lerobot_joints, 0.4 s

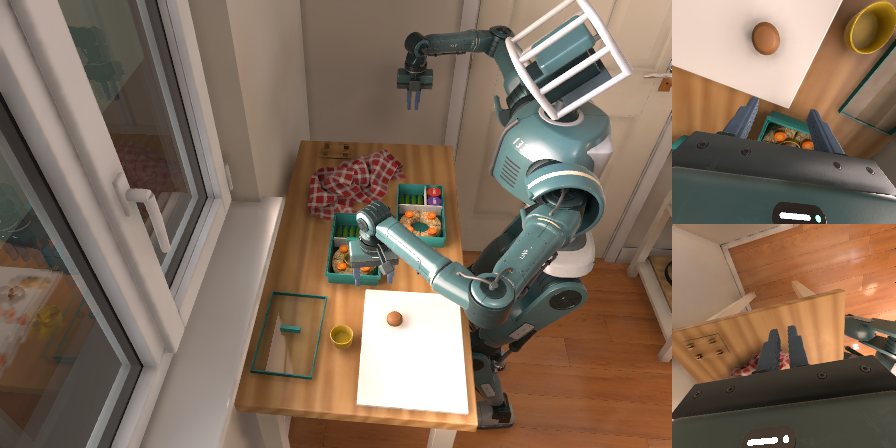R joints 120 84 -108 115 -82 100 -58, 359 -401 154, -1 0 -100, -100 1 1, 13. L joints 84 58 -82 103 -92 94 -37, 454 286 84, -2 0 -100, 99 16 -2, 68. Torso joints 416. Base. Camera 438 1136 1099, 9 -71 -70, -100 -10 -3
{"right_j1.pos": 119.8, "right_j2.pos": 84.2, "right_j3.pos": -108.0, "right_j4.pos": 115.2, "right_j5.pos": -82.4, "right_j6.pos": 99.7, "right_j7.pos": -58.1, "right_grip.pos": 11, "left_j1.pos": 83.8, "left_j2.pos": 58.1, "left_j3.pos": -81.8, "left_j4.pos": 102.8, "left_j5.pos": -91.7, "left_j6.pos": 94.1, "left_j7.pos": -36.6, "left_grip.pos": 62, "t1.pos": 415.9, "forward.pos": 0.0, "left.pos": 0.0, "turn_left.pos": 0.0}

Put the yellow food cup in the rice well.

{"right_j1.pos": 119.8, "right_j2.pos": 84.2, "right_j3.pos": -108.0, "right_j4.pos": 115.1, "right_j5.pos": -82.4, "right_j6.pos": 99.7, "right_j7.pos": -58.1, "right_grip.pos": 11, "left_j1.pos": 85.5, "left_j2.pos": 58.8, "left_j3.pos": -83.5, "left_j4.pos": 81.8, "left_j5.pos": -92.5, "left_j6.pos": 93.0, "left_j7.pos": -65.6, "left_grip.pos": 62, "t1.pos": 415.6, "forward.pos": 0.0, "left.pos": 0.0, "turn_left.pos": 0.0}
